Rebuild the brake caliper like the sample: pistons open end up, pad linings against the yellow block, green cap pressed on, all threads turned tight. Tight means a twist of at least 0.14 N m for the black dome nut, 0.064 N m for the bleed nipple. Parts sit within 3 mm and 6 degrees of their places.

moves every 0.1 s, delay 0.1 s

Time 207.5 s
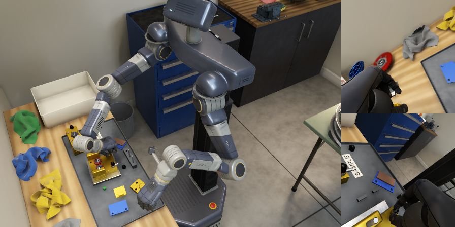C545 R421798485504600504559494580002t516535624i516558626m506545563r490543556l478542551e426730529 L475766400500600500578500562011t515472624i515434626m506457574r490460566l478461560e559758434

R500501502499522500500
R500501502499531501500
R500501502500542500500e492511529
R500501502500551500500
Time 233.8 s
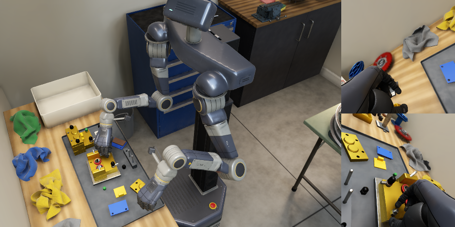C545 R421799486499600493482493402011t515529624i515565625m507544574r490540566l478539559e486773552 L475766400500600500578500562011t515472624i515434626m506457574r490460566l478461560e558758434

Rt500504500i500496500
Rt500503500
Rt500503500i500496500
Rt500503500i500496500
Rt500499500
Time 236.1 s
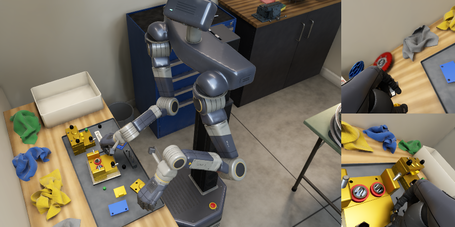C545 R421799486494600503415493551000t515536624i516558625m507545563r490542556l478542551e493767536 L475766400500600500578500562011t515472624i515434626m506457574r490460566l478461560e558758434

R499499500500530500500
R499500500500519499500
R499500501500509499500
R500499501
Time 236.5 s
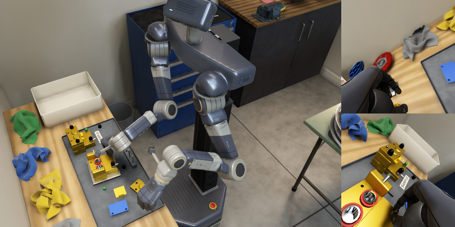C545 R421799485496600506441492580000t513536624i516558625m507545563r490542556l478542551e491759521 L475766400500600500578500562011t515472624i515434626m506457574r490460566l478461560e558758434

hold
Rt508524490r499501500
R500500501499502500500
R500500501499505500500
R500500500500510500500
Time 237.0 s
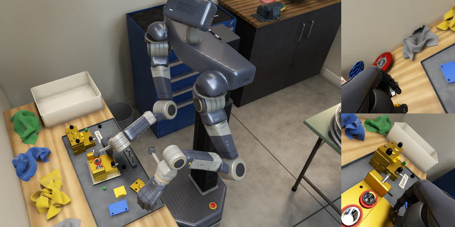C545 R421799486496600506443493582000t514536624i516558625m507545563r490543556l478542551e490759520 L475766400500600500578500562011t515472624i515434626m506457574r490460566l478461560e558758434

R499500500500517500500e493485480
R499500500500520499500
R500500501500517500500t510524490
R500499501500512500500
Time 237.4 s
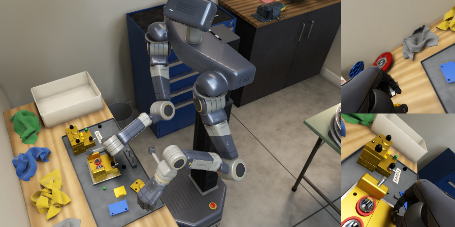C545 R421799485498600507465493593000t512536624i516558625m507545563r490543556l478542551e487753513 L475766400500600500578500562011t515472624i515434626m506457574r490460566l478461560e558758434

hold
hold
R500500501499505500500
R500500501499511500500t512534483i506470484
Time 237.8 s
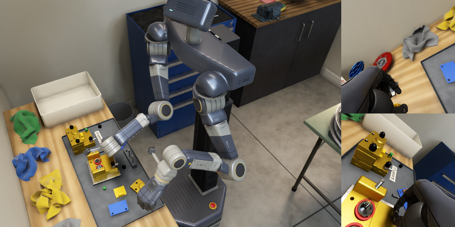C545 R421799485498600507472493596000t512536624i516558625m507545563r490543556l478542551e485751511 L475766400500600500578500562011t515472624i515434626m506457574r490460566l478461560e558758434

R500500501500515500500t513536481i507468482
R500499501500515500500i507467482
R500499501500510500500i507467481
hold
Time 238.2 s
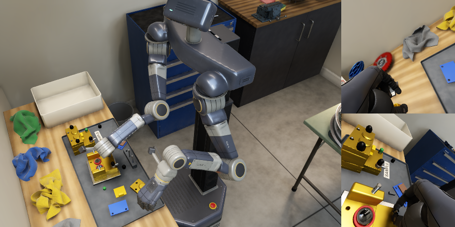C545 R421799485499600507492493599000t512537623i517558625m507545563r490543556l478542551e481747508 L475766400500600500578500562011t515472624i515434626m506457574r490460566l478461560e558758434

hold
R500500501500504500500
R500500501500507500500t514536480
R500500501499509500500
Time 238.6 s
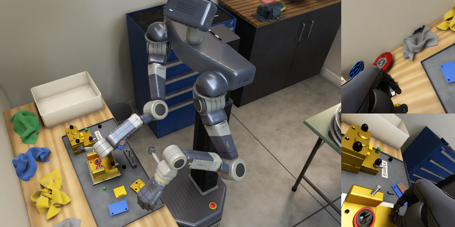C545 R421799485500600508498492600000t512537623i516558625m507545563r490543556l478542551e480746507 L475766400500600500578500562011t515472624i515434626m506457574r490460566l478461560e558758434

R500500501499510500500
R500499501500507500500t516535480
hold
hold
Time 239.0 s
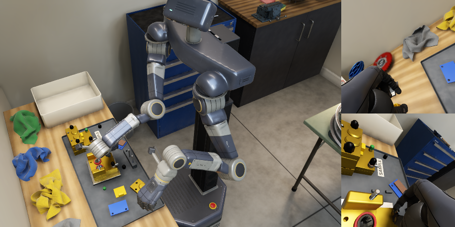C545 R421799485500600507508493599000t510537623i516558625m507545563r490543556l478542551e477744505 L475766400500600500578500562011t515472624i515434626m506457574r490460566l478461560e558758434

R501500501500506500500t518535480
R500500501500511500500
R500499501499509500500
hold
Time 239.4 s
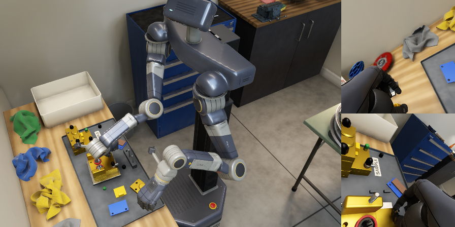C545 R421799485501600507518492598000t510537623i517558625m507545563r490543556l478542551e475742505 L475766400500600500578500562011t515472624i515434626m506457574r490460566l478461560e558758434

Rt520536480
R501500501
Rt515528487i504474487
Rt506510497i501491497
Rt500499500i500501500
Rt500498500i499502500
Rt501497500i499503500
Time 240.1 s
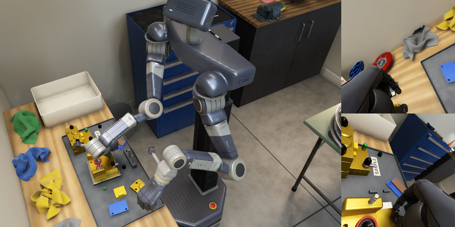C545 R421799485501600507519493598000t509537623i517559625m507545563r490543556l478542551e474742504 L475766400500600500578500562011t515472624i515434626m506457574r490460566l478461560e558758434

Rt501496500i499503500
Rt504492501i499506500m500498503r500499502l500498504
Rt506491501m500497505r500498506l500499503
Rt507492502i499503500m500499509r500499504l501498506
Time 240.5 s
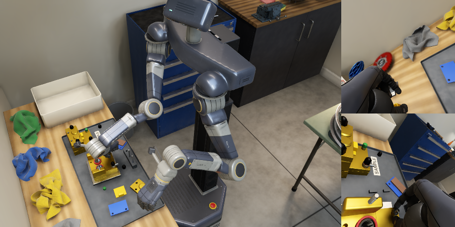C545 R421799485501600507519493598006t510533623i516563625m507545563r490543556l478542551e474742504 L475766400500600500578500562011t515472624i515434626m506457574r490460566l478461560e558758434

Rt506494501i499500500r500499503
R500499501m500500503r500500502l500500503
R500494501t504497501m499500502l500500502e502493495
R500488502500498500500t501499501i500499500m499500502r500500502l500500502e507490492
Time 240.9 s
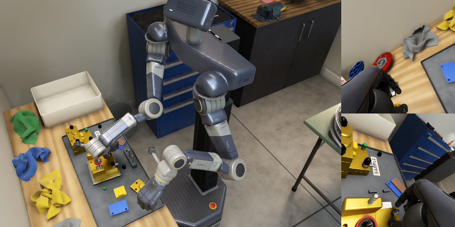C545 R421799485501600507519493598014t517526624i515566625m507543572r490541562l478540557e474742504 L475766400500600500578500562011t515472624i515434626m506457574r490460566l478461560e558758434

R501484504500491500500t498503500r500500502e516494494
R501483506500483500500r500500502e524500498
R501487508500474500500m500501501r500500502l501500501e531508505
R500493510500468500500t499502500e533518514
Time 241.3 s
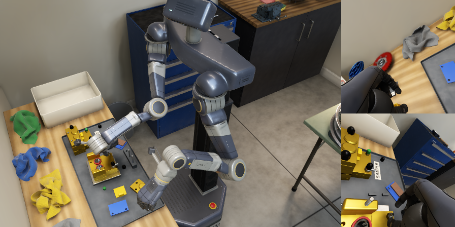C545 R421793486501600506506494600013t516526625i515566626m506543573r490541564l478540559e482740502 L475766400500600500578500562011t515472624i515434626m506457574r490460566l478461560e558758434

R500498510500466500500l501499501
R500500510500465500500r500499501
R501500510500465500500
R501500510500466500500 L500500502
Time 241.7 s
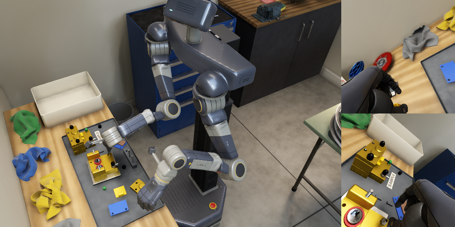C545 R421791490498600505456494590012t515528625i515566626m506544574r490541565l479539560e496750512 L475766400500600500578500562011t515472624i515434626m506457574r490460566l478461560e558758434

R500500509500466500500e515525537 L495503506
R500500509500465499500e510523540 L489507511500499500500
R500501510500465499500e503523544 L480512517499498501500
R499501510500466500500e497523547 L472518524499497501500
